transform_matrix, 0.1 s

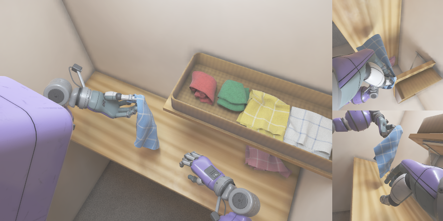R 403 -138 920, 3 52 -86, 49 74 46, 33, tips 15 23 124, 21 71 125, 4 71 125, -13 71 122. L 481 68 1117, 38 -90 20, -8 19 98, 0, tips 16 -40 125, 21 -51 126, 4 -48 125, -13 -47 122. Base. Camera 183 -213 1748, 42 26 -87, 44 -90 -5
right matrix: -0.871 0.490 0.033 0.403 0.435 0.738 0.516 -0.138 0.228 0.463 -0.856 0.920; gripper: 0.033; thumb: 0.015 0.023 0.124; index: 0.021 0.071 0.125; middle: 0.004 0.071 0.125; ring: -0.013 0.071 0.122
left matrix: 0.920 -0.078 0.383 0.481 0.391 0.187 -0.901 0.068 -0.002 0.979 0.202 1.117; gripper: 0.000; thumb: 0.016 -0.040 0.125; index: 0.021 -0.051 0.126; middle: 0.004 -0.048 0.125; ring: -0.013 -0.047 0.122
base: 0.000 0.000 0.000

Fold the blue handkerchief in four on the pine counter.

right matrix: -0.810 0.586 0.021 0.403 0.483 0.647 0.590 -0.136 0.332 0.488 -0.807 0.918
left matrix: 0.891 -0.091 0.445 0.481 0.454 0.172 -0.874 0.065 0.003 0.981 0.195 1.111; thumb: 0.016 -0.052 0.121; index: 0.020 -0.042 0.123; middle: 0.004 -0.046 0.124
